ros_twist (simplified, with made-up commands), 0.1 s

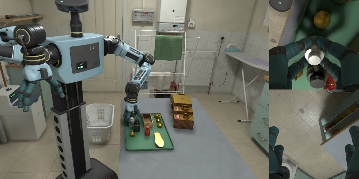R 327 -373 393, 0 0 -100, 0 100 0, 112, tips 19 -66 131, 19 66 131, -19 66 131, -19 -66 131. L 339 139 50, 0 0 -100, 37 93 0, 3, tips 20 10 129, 19 -9 130, -19 -13 130, -19 13 130. Base. Camera 936 -655 707, -54 74 -41, 80 60 4

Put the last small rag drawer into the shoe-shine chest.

right_twist: {linear: {x: 0.000, y: 0.000, z: 0.000}, angular: {x: 0.00, y: 0.00, z: 0.00}}
right_gripper: {position: 0.112}
right_thumb: {thumb_x: 0.000, thumb_y: 0.000, thumb_z: 0.000}
right_index: {index_x: 0.000, index_y: 0.000, index_z: 0.000}
right_middle: {middle_x: 0.000, middle_y: 0.000, middle_z: 0.000}
right_ring: {ring_x: 0.000, ring_y: 0.000, ring_z: 0.000}
left_twist: {linear: {x: 0.003, y: 0.004, z: -0.022}, angular: {x: 0.00, y: 0.00, z: 0.00}}
left_gripper: {position: 0.000}
left_thumb: {thumb_x: 0.000, thumb_y: 0.000, thumb_z: 0.000}
left_index: {index_x: 0.000, index_y: 0.000, index_z: 0.000}
left_middle: {middle_x: 0.000, middle_y: 0.000, middle_z: 0.000}
left_ring: {ring_x: 0.000, ring_y: 0.000, ring_z: 0.000}
cmd_vel: {linear: {x: 0.000, y: 0.000}, angular: {z: 0.00}}
